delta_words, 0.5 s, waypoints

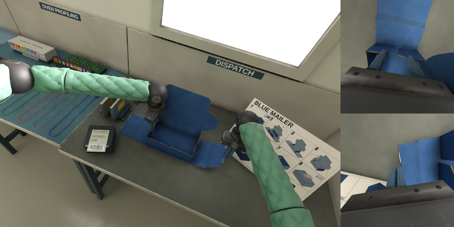R 363 728 416, -8 97 -22, -94 0 33, 3. L 12 724 565, 0 100 -1, 42 0 91, 59. Base. Camera 808, 10 74 66, 99 -13 0

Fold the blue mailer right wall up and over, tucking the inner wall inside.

R left 56 up 46 away 18 tipaway 15 cw 3 tipleft 2 open 75 L left 1 down 8 near 2 tipaway 0 open 1 B500500500
